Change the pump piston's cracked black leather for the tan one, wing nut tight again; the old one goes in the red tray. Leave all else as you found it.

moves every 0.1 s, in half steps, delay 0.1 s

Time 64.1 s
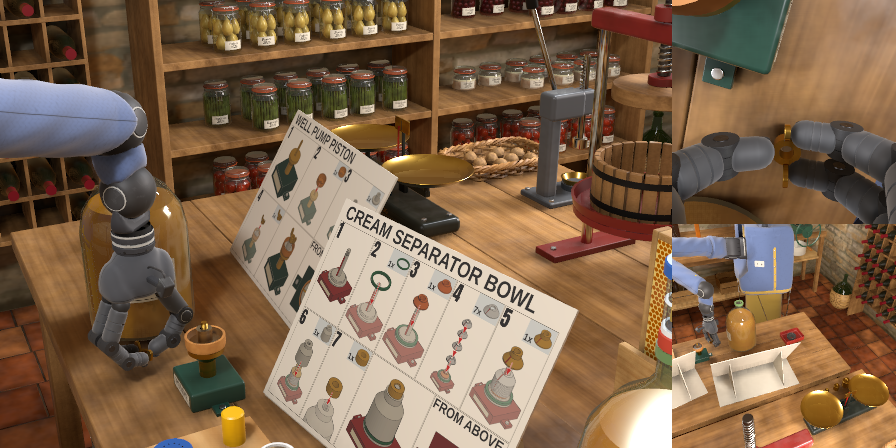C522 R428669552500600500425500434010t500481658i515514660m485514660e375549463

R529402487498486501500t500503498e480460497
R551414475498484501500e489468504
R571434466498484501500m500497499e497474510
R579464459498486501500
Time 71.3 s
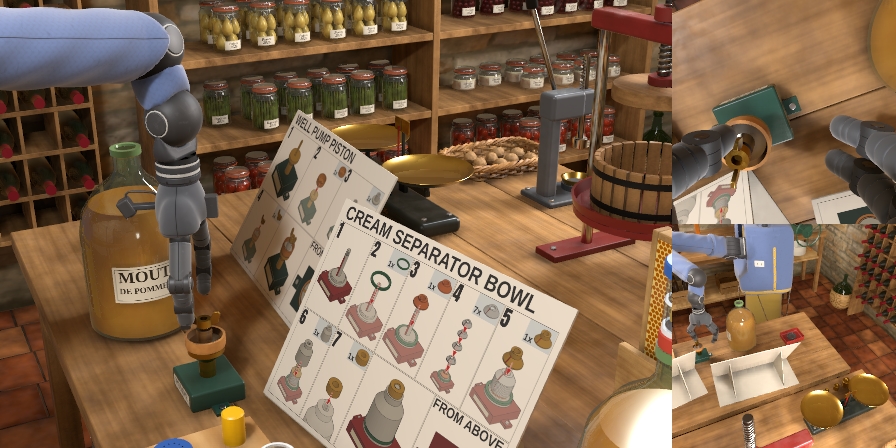C522 R445647551501600500496500600076t500449677i515547678m485546678e379539471

R545498531t500503499
R555496506t500504499
R546496475
R530498453t500501500
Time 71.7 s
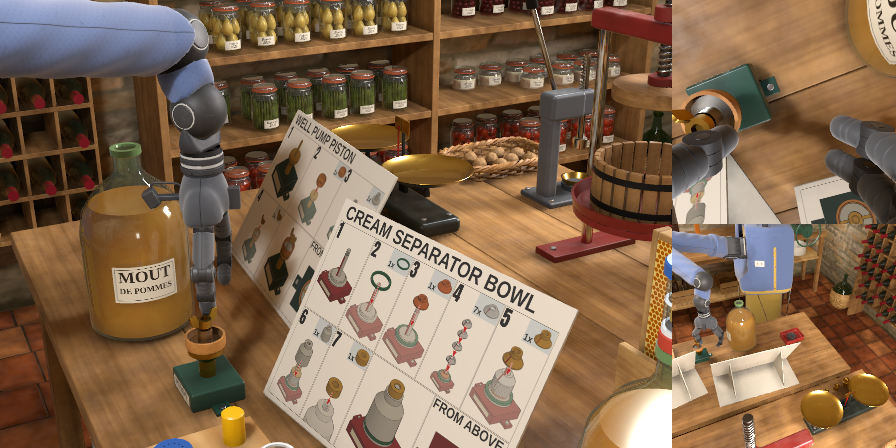C522 R454647557500600500497500600072t500452676i515547678m485546678e383537477

R501498444e478510470
R475498449
R452496468t500497501
R442496493t500496501
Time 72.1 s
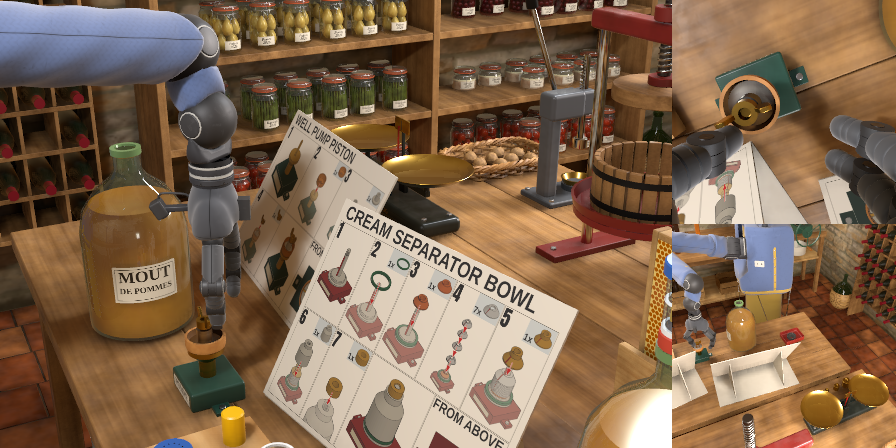C522 R455647545500600501497499600069t500455676i515547678m485546678e377540469

R447498523
R461498546e508494512
R489498557e527488535
R517496558e536492542
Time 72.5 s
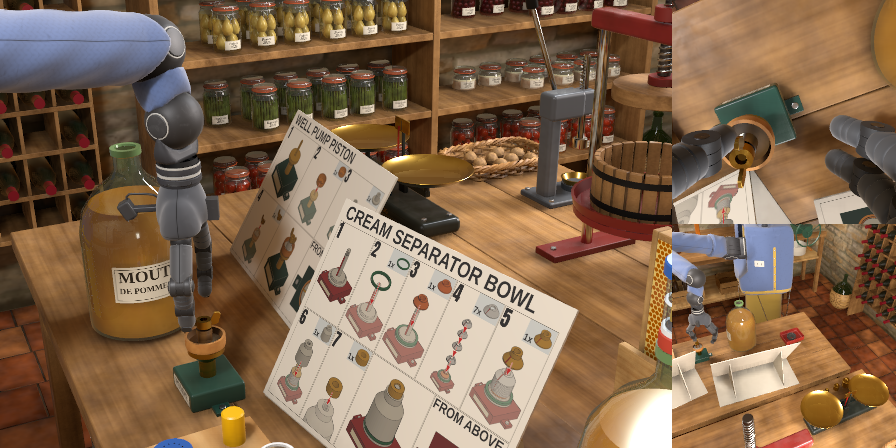C522 R446647549501600500496500600075t500449677i515547678m485546678e376539468

R539498539t500503500e534494541
R553498513t500504499
R551496484t500504499
R537498461
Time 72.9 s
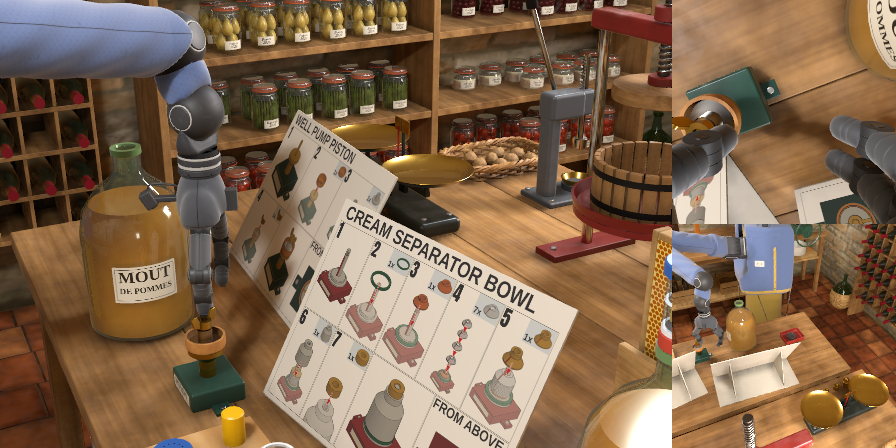C522 R455647556500600500497500600071t500453676i515547678m485546678e384537478

R509498448
R484498444
R458496460t500497501e465510457
R443498484t500496501e470508464
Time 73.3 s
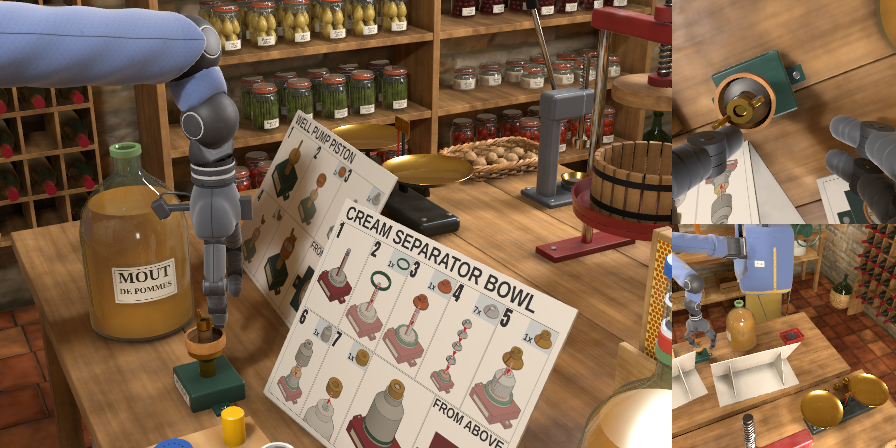C522 R457648547500600500497500600069t500455676i515547678m485546678e380539472

R444496516t500496501e486504484
R455498540t500497500e503498503
R482498555
R508496559t500501500
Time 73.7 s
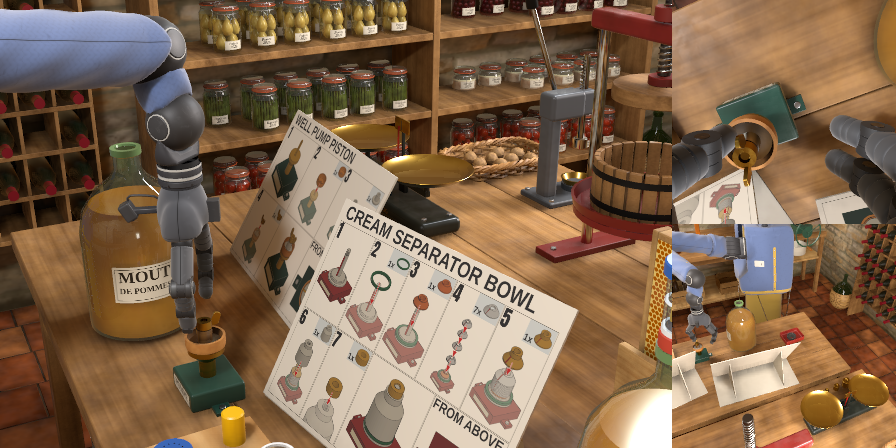C522 R446648548501600500496500600075t500449677i515547678m485546678e376539468

R533498544t500504500
R550496522
R552498492t500505500e518502521
R544498467e503504503
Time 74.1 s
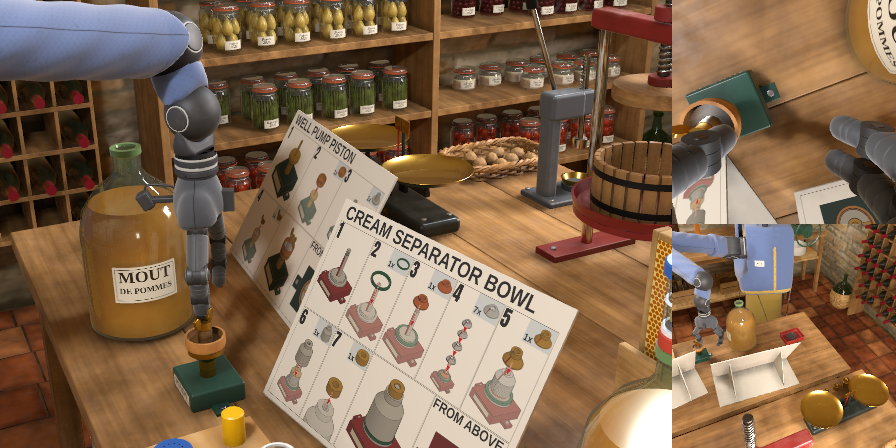C522 R452648557500600500497500600073t500451677i515547678m485546678e383538477

R521496458e490508484
R497498461
R485498469t500497500
R481498477
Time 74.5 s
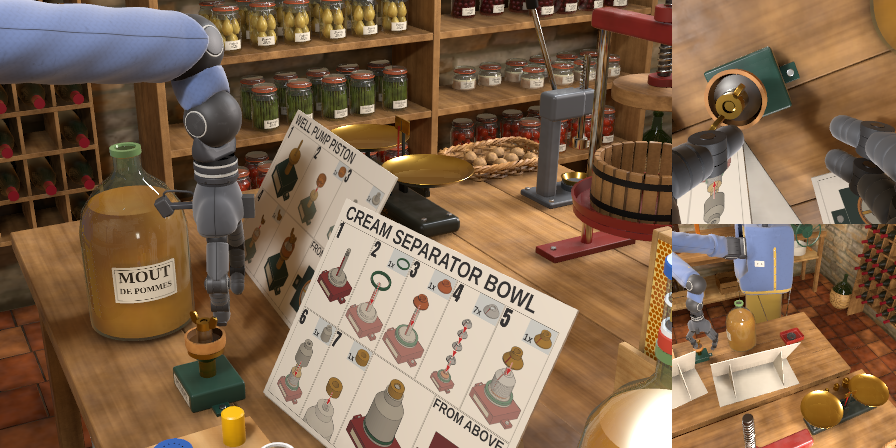C522 R457648548500600501497499600068t500456677i515547678m485546678e381539473

R480498486t500495500
R477498489t500494500
R476498494t500493500
R477498495t500491500
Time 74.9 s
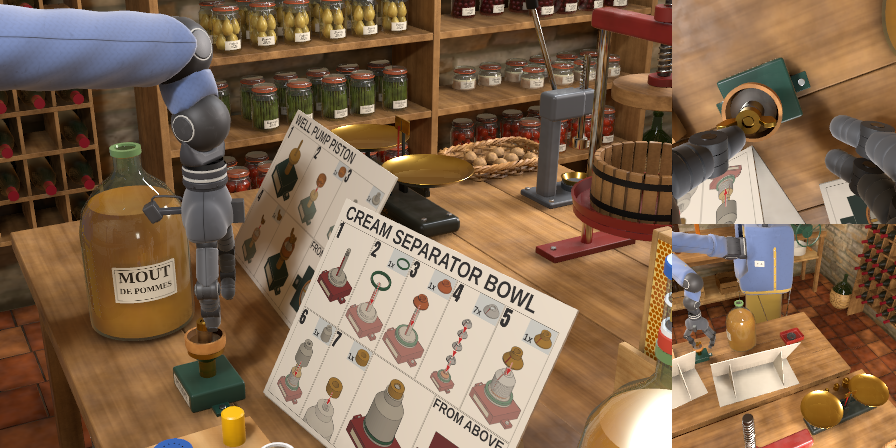C522 R455648546501600501495499600067t500457676i515547678m485546678e378540470

R480498497t500490501
R480498499t500490501
Rt500490501
Rt500490500
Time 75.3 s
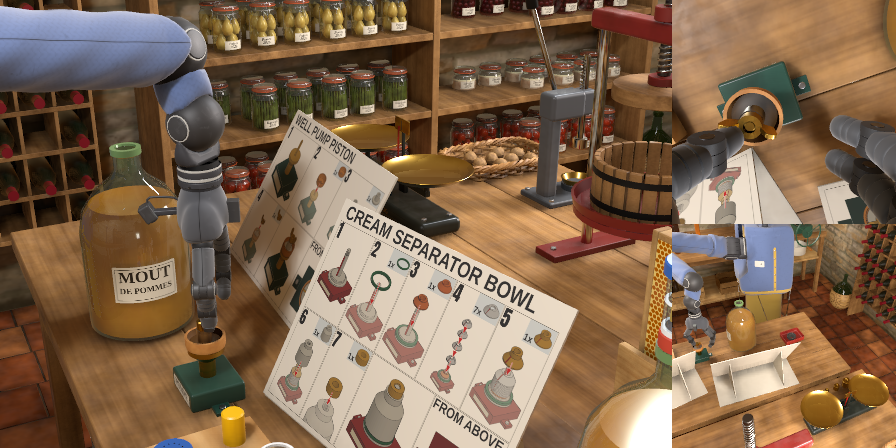C522 R454648546501600501494499600069t500455677i515547678m485546678e377540469

Rt500490500
Rt500489500
hold
R485498495t500485500i500504500m500504500
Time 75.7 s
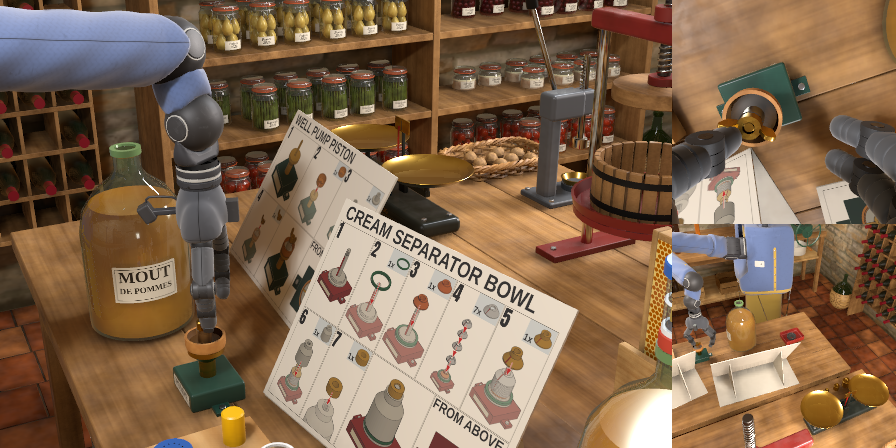C522 R453648546501600501493499600071t500453676i515547678m485546678e377540469

R497496492t500475499i500512500m500513500
R509490495t500467497i500518500m500519500
R511462500t500478497i500515500e505484513
R507432502t500498500e494468513
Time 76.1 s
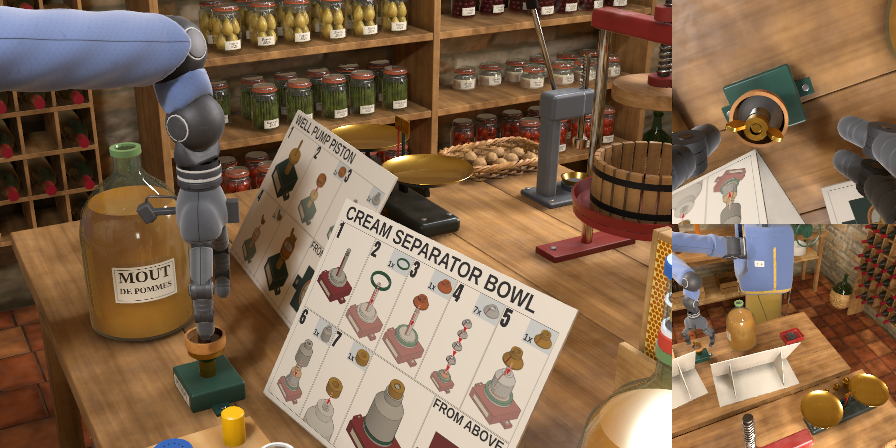C522 R454646544500600501496499600112t500426675i515560678m485560678e377538470

R501406504t500509502m500503500e487462511
R499394503t500511502e486456514
R499406503e482440521
R499430503e480434528
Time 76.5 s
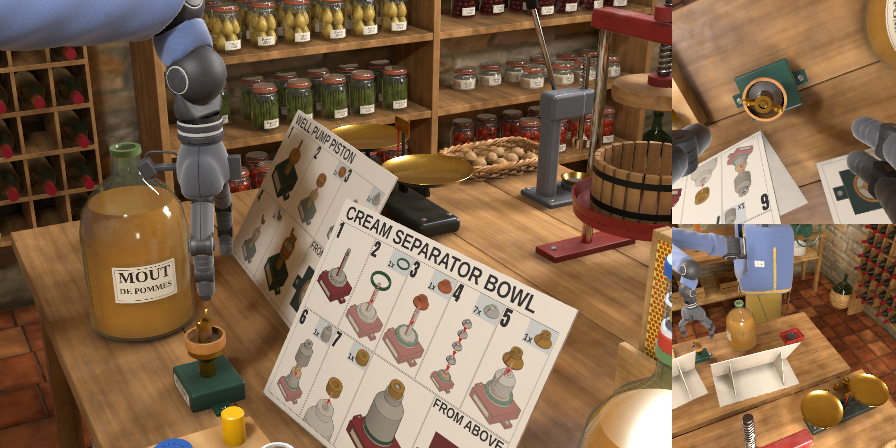C522 R455626545501600501497499600111t500432676i515565678m485566678e373527473

R497462503e488458521
hold
hold
R498498501
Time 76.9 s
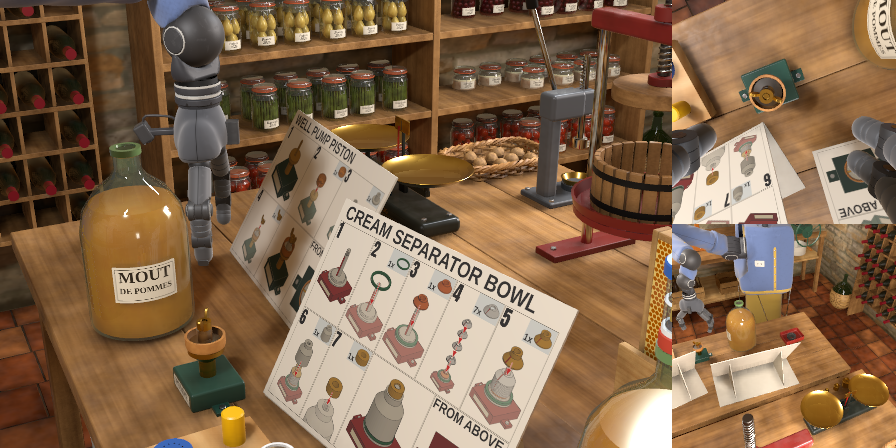C522 R455620545500600500497500600110t500433676i515565678m485566678e371521476

hold
hold
hold
hold
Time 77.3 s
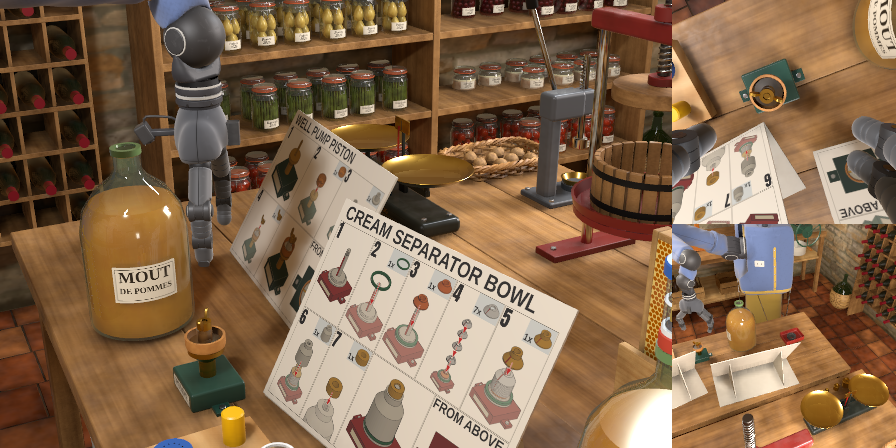C522 R455620545500600500497500600110t500433676i515565678m485566678e371521476

hold
hold
hold
hold
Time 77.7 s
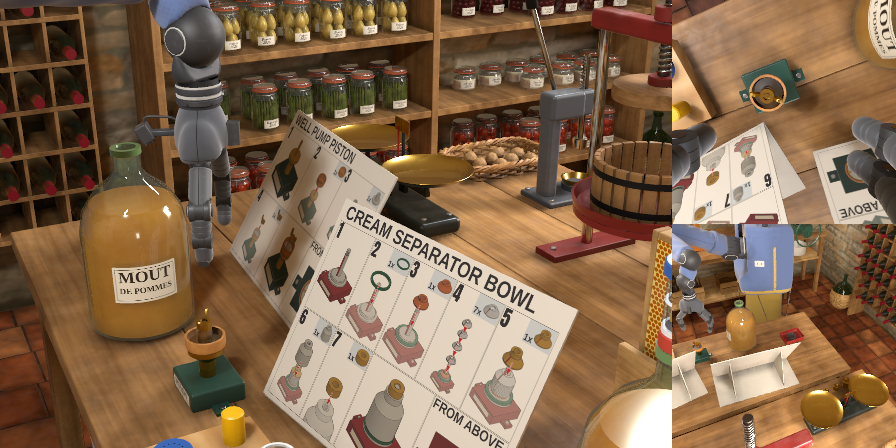C522 R455620545500600500497500600110t500433676i515565678m485566678e371521476

hold
hold
hold
hold
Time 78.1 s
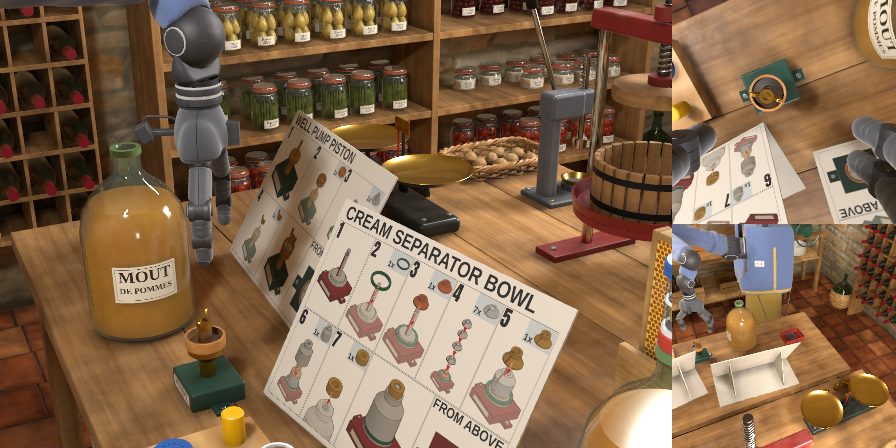C522 R455620545500600500497500600110t500433676i515565678m485566678e371521476

done
